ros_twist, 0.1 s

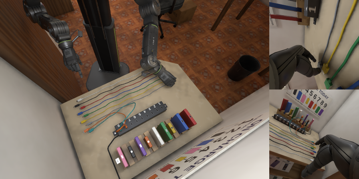R 407 81 142, 18 24 -96, 88 39 26, 60, tips 13 -11 103, 13 88 104, 5 36 63, -9 33 56, -18 33 50. L 332 558 21, -41 53 -74, -79 -61 0, 12, tips 13 -22 105, 13 -56 105, 5 -36 62, -8 -34 56, -18 -33 50. Base. Camera 763 405 759, -42 -6 -90, -16 99 1

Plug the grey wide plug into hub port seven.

right_twist: {linear: {x: 0.000, y: 0.000, z: 0.000}, angular: {x: 0.00, y: 0.00, z: 0.00}}
right_gripper: {position: 0.060}
right_thumb: {thumb_x: 0.000, thumb_y: 0.000, thumb_z: 0.000}
right_index: {index_x: 0.000, index_y: 0.000, index_z: 0.000}
right_middle: {middle_x: 0.000, middle_y: 0.000, middle_z: 0.000}
right_ring: {ring_x: 0.000, ring_y: 0.000, ring_z: 0.000}
right_little: {little_x: 0.000, little_y: 0.000, little_z: 0.000}
left_twist: {linear: {x: -0.001, y: 0.000, z: -0.036}, angular: {x: 0.00, y: 0.00, z: 0.00}}
left_gripper: {position: 0.012}
left_thumb: {thumb_x: 0.000, thumb_y: 0.000, thumb_z: 0.000}
left_index: {index_x: 0.000, index_y: 0.000, index_z: 0.000}
left_middle: {middle_x: 0.000, middle_y: 0.000, middle_z: 0.000}
left_ring: {ring_x: 0.000, ring_y: 0.000, ring_z: 0.000}
left_little: {little_x: 0.000, little_y: 0.000, little_z: 0.000}
cmd_vel: {linear: {x: 0.000, y: 0.000}, angular: {z: 0.00}}
